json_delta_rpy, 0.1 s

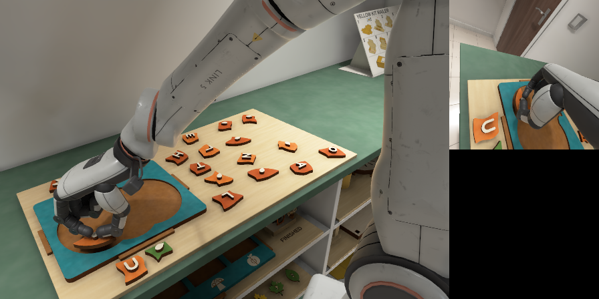R 576 46 846, 8 3 -100, 90 42 9, 0, tips 24 51 154, 26 79 157, 9 62 93, -14 60 83, -31 58 75. Base. Camera 110 336 1313, 43 -75 -50, -87 -49 -3

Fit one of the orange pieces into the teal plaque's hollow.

{}
